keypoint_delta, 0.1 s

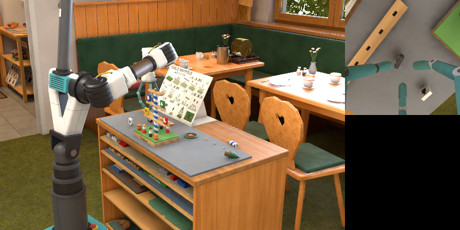R -132 754 2364, 0 100 -1, -71 0 -70, 41, tips 0 -27 199, 23 14 199, -23 14 199. Base. Camera 1628, 0 32 95, 100 0 0

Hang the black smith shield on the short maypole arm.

R499538504500500502501501500t500500500i500500500m500500500 B500500500
